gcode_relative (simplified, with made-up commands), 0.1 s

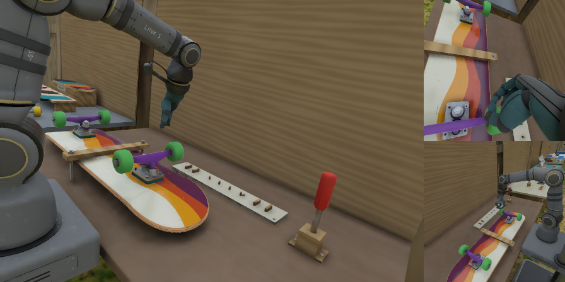R 404 45 198, -34 -20 -92, 58 72 -38, 0, tips 14 33 90, 17 42 92, 5 37 58. Base. Camera -4 -504 377, 72 64 -28, 68 -72 14

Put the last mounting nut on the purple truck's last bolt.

G91 G1 X5.1 Y-4.6 Z0.0 A0.0 B0.0 C-6.8 S0.0
